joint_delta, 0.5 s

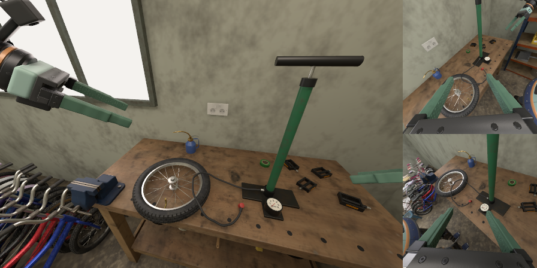R joints 48 73 -13 103 -67 88 -3, 436 -308 368, 39 63 -67, 61 -73 -32, 80. L joints 92 72 -29 114 -66 92 4, 365 246 514, 57 -56 -60, -75 -66 -9, 80. Torso joints 445. Camera 129 19 613, 86 18 -48, 21 -98 0

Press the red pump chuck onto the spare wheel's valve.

R501499499499499501500500 L403495441678340344661495
